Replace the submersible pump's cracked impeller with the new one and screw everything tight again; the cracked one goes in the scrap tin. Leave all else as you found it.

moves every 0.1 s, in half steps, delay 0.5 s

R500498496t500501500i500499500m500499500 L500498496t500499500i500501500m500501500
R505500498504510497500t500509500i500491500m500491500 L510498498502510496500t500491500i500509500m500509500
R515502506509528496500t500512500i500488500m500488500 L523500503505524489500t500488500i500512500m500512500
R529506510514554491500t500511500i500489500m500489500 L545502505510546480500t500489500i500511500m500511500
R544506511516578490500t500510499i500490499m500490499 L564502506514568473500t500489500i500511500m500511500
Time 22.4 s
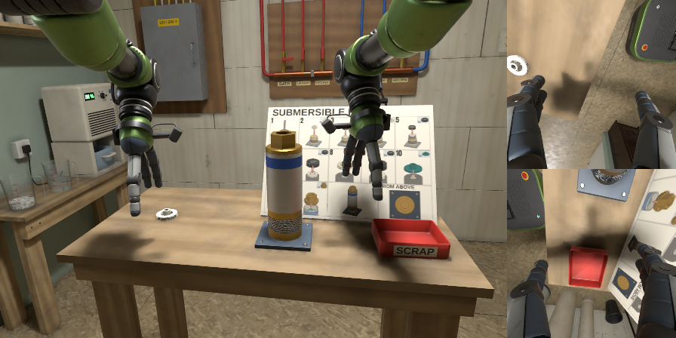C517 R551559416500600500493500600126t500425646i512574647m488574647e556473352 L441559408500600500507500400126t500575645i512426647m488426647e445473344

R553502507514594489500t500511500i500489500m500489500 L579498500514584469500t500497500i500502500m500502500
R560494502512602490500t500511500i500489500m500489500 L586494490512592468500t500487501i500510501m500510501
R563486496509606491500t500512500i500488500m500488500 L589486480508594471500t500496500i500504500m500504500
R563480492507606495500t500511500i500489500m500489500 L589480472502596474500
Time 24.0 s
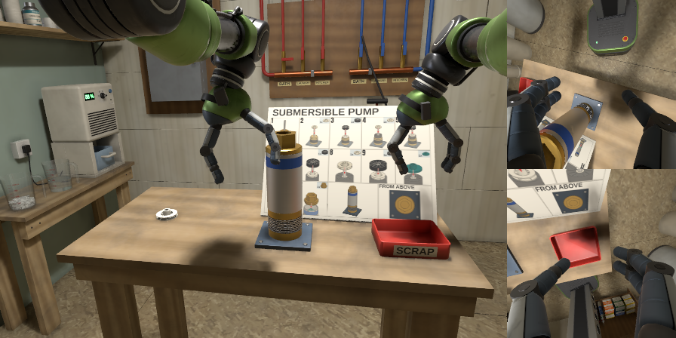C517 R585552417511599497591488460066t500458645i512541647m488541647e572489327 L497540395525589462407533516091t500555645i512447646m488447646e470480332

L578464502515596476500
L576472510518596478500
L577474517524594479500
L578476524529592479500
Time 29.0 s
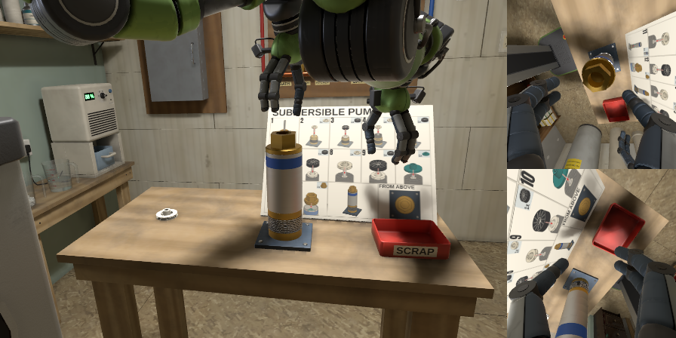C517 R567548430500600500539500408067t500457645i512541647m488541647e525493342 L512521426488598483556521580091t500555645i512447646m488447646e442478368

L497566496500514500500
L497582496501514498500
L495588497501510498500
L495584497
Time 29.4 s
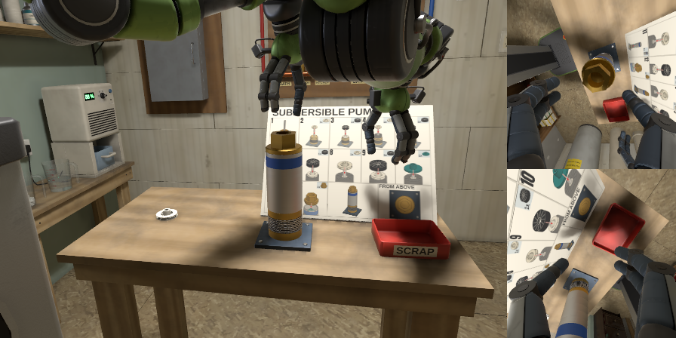C517 R566548430500600500539500408067t500457645i512541647m488541647e525493342 L512522426488598483557521579091t500555645i512447646m488447646e442478368

L496572498
L496554498
L498530499
hold
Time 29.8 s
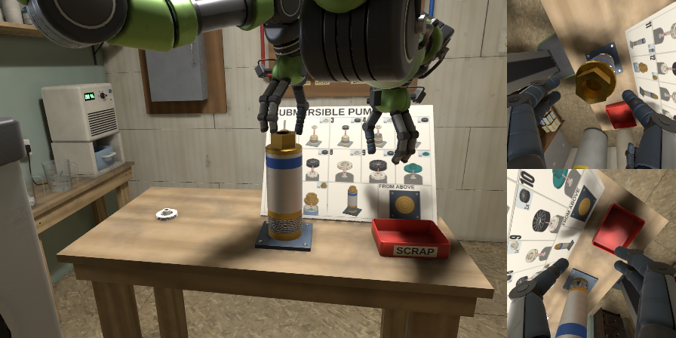C517 R567548430500600500539500408067t500457645i512541647m488541647e525493342 L512533426486598484563521575091t500555645i512447646m488447646e441479367

L497502496
hold
hold
Lt500494500i500507500m500507500
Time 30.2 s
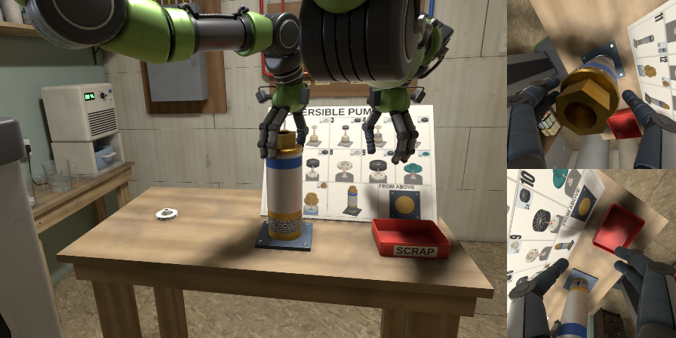C517 R567548430500600500539500408067t500457645i512541647m488541647e525493342 L512546426486598484564521574091t500555645i512447646m488447646e441479367

L498498499500498500500t500487500i500513500m500513500
Li500513500m500513500
L498498499500496500500t500488500i500513500m500513500
L496498498500494500500t500496500i500504500m500504500
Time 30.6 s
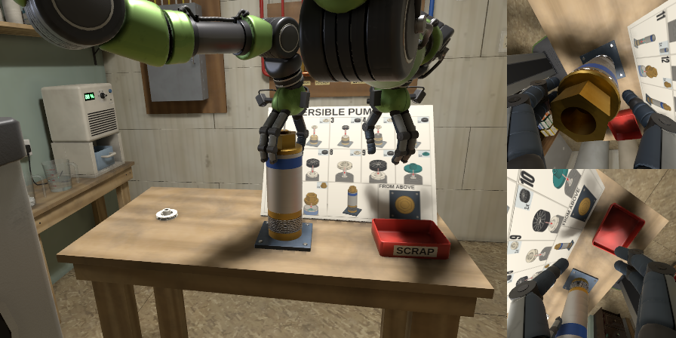C517 R567548430500600500539500408067t500457645i512541647m488541647e525493342 L512547426487598484564521574091t500555645i512447646m488447646e441480367

L496498500500486500500t500485499i500511500m500511500
L496498500500462500500t500475496i500519498m500519498
L496498500500432500500t500471494i500522497m500522497
L494498499500398500500t500471495i500523497m500523497
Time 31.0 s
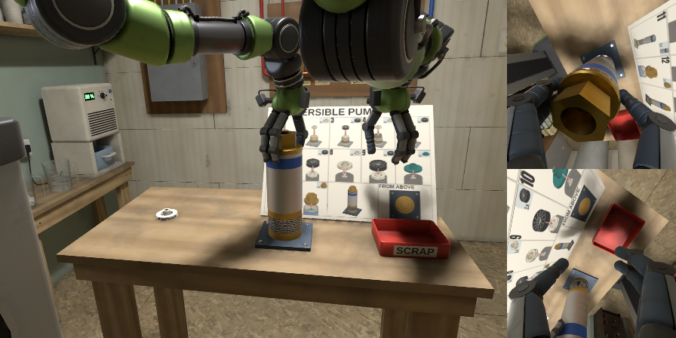C517 R567548430500600500539500408067t500457645i512541647m488541647e525493342 L512547426487598484563521575074t500546645i512455646m488455646e441480367

L492498498499372502500t500472495m500524497
L493498496499358502500
L493498496501352503500
L494496495499352502500
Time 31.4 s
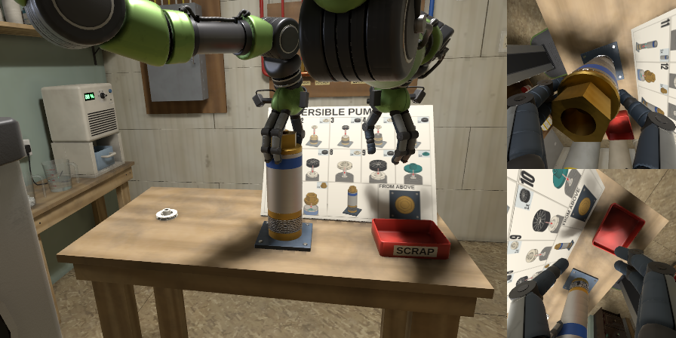C517 R567548430500600500539500408067t500457645i512541647m488541647e525493342 L512547426489598482552521583071t500544645i512456647m488456647e441480367

L494496495499354502500
L495498493499354502500
L495498493497354501500
L496496491497354501500
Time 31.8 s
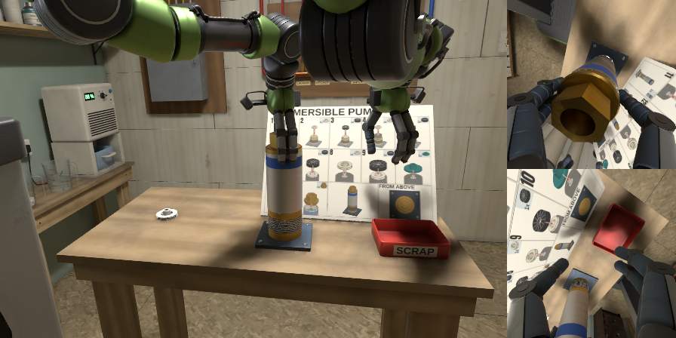C517 R567548430500600500539500408067t500457645i512541647m488541647e525493342 L511547426505598479481521596071t500544645i512456647m488456647e443478368

L497496492498354499500
L499496493498354499500
L499496493498354499500
L501496494496354498500
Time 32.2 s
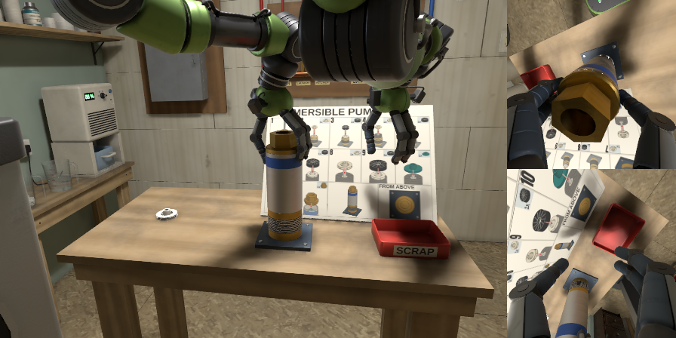C517 R567548430500600500539500408067t500457645i512541647m488541647e525493342 L511547426519598491413521546071t500544645i512456647m488456647e447474370

L501498494497354496500
L503498495499354497500
L503498495499354497500
L504496497499354497500
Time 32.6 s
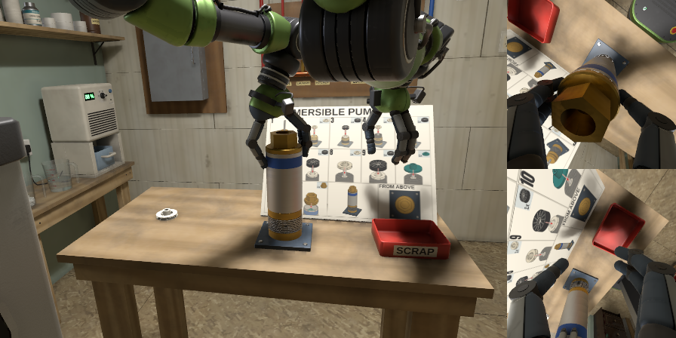C517 R567548430500600500539500408067t500457645i512541647m488541647e525493342 L511546426519598510410521461071t500544645i512456647m488456647e450470373

L503496499500354496500
L503498499501354498500
L502498501501354498500
L502498501501354498500
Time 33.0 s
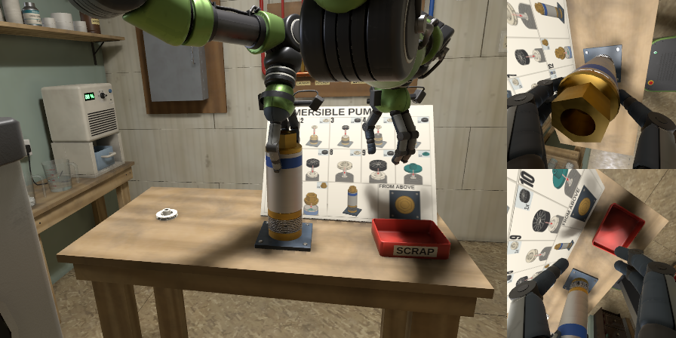C517 R567548430500600500539500408067t500457645i512541647m488541647e525493342 L511546425502598521484521404071t500544645i512456647m488456647e448470375

L499498502503354499500
L499498502503356499500
L497498501503358499500
L497498501503374499500
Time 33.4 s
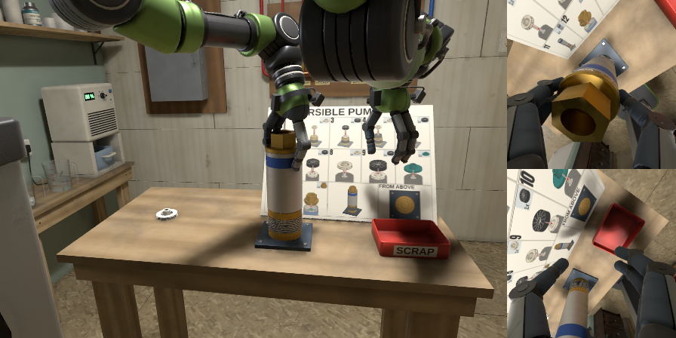C517 R567548430500600500539500408067t500457645i512541647m488541647e525493342 L512546425487598516556521420071t500544645i512456647m488456647e445473374

L497498501503396499500
L498498499502434501500
L498498499502468501500
hold
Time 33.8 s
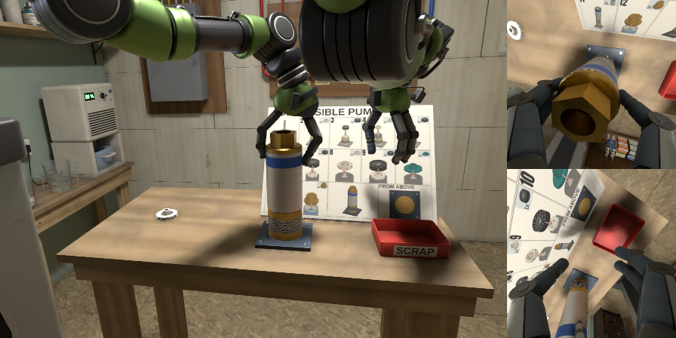C517 R567548430500600500539500408067t500457645i512541647m488541647e525493342 L512546426479598500598521493071t500544645i512456647m488456647e441478370

hold
hold
L497498496500502500500t500479497i500518498m500518498
L497498496500504500500t500493500i500506500m500506500
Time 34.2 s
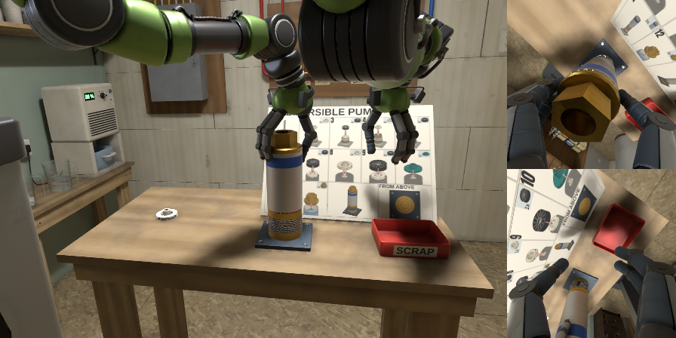C517 R566548430500600500539500408067t500457645i512541647m488541647e525493342 L512546426483598490586520547071t500544645i512456647m488456647e440480368

L497498496499508502500t500501500i500499500m500499500
L499498497499514502500t500502500i500498500m500498500
L499498497500538500500t500503500i500497500m500497500
L498498495500568500500t500504500i500496500m500496500
L496498494500602500500t500507500i500493500m500493500
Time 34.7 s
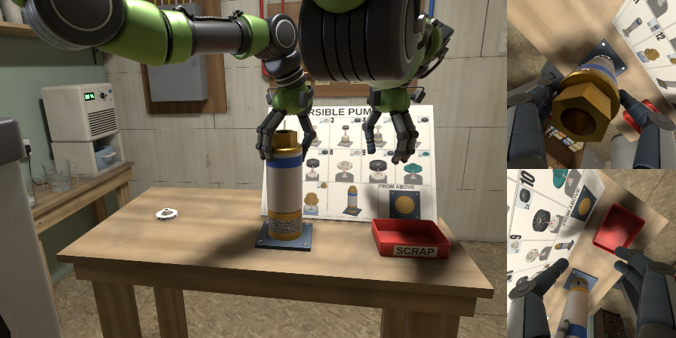C517 R567548430500600500539500408067t500457645i512541647m488541647e525493342 L512546426483598490585520549071t500544645i512456647m488456647e440480368

L496498494500626500500t500505500i500495500m500495500
L496498495500638500500i500498500m500498500
L497496496499644497500
L497496496499646497500
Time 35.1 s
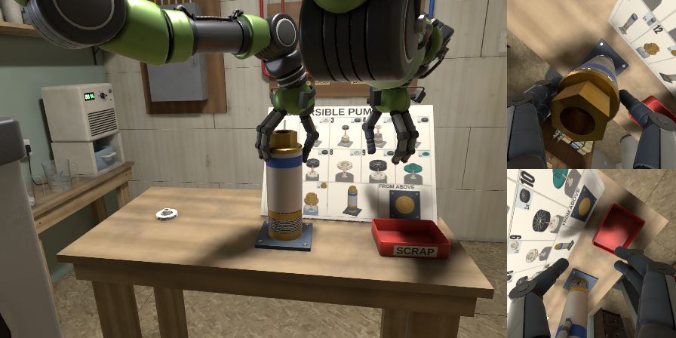C517 R567548430500600500539500408067t500457645i512541647m488541647e525493342 L512546426481598492591521536077t500547645i512453647m488453647e441479368

L496498494498646499500
L494498495498646499500
L494498495497646501500
L493496496497644501500
